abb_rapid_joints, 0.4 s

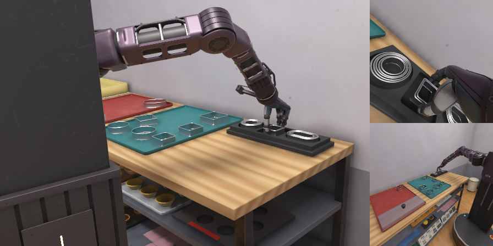R joints 67 124 -117 75 83 -18 51, 30 -731 43, 1 -1 -100, 15 -99 1, 52, tips 13 6 105, 20 70 106, 5 70 106, -9 36 47, -18 35 42. Torso joints 616. Base. Camera -842 104 428, 83 -48 -29, -51 -86 -5
MoveAbsJ [67.4,123.7,-117.0,75.0,83.2,-18.5,50.6], vmax, fine, tool0;
g_MoveTo 52.0;
Set_thumb [12.7,5.5,104.7];
Set_index [20.2,70.0,106.0];
Set_middle [5.2,70.2,105.8];
Set_ring [-8.6,36.2,47.2];
Set_little [-18.4,35.2,42.4];
Set_torso [616.1];
Set_base [0.0,0.0,0.0];

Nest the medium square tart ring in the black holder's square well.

MoveAbsJ [62.7,130.6,-107.1,84.6,86.9,-22.0,40.9], vmax, fine, tool0;
g_MoveTo 69.7;
Set_thumb [12.6,-1.9,104.8];
Set_index [20.2,80.8,106.0];
Set_middle [5.2,80.3,105.1];
Set_ring [-8.5,34.1,54.3];
Set_little [-17.5,32.7,48.5];
Set_base [0.1,0.1,0.0];
